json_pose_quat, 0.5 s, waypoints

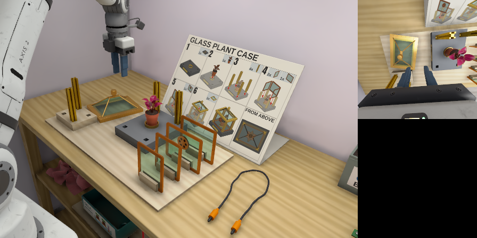R 644 254 192, 1 -1 -100, -16 -99 1, 34. Camera -45 -438 563, 73 47 -50, 56 -83 4
{"arm": {"position": [0.644, 0.254, 0.192], "rotation": [0.003, 0.997, -0.081, 0.003], "gripper": 0.034}}

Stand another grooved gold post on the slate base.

{"arm": {"position": [0.562, 0.398, 0.180], "rotation": [0.002, 0.997, -0.080, 0.001]}}
